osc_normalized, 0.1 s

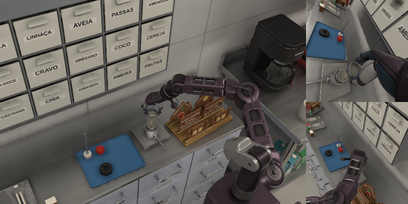R 597 -67 159, 0 -1 -100, 66 75 -1, 36, tips 12 14 104, 21 62 105, 4 62 105, -8 34 53, -17 33 47. Base. Camera -207 556 1322, 54 -42 -73, -56 -83 6

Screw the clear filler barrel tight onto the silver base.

[0.000, 0.000, 0.000, 0.004, 0.005, -0.273, 0.49, 0.000, 0.000, 0.000, 0.000, 0.000, 0.000, 0.000, 0.000, 0.000, 0.000, 0.000, 0.000, 0.000, 0.000, 0.000, 0.000, 0.000, 0.000]
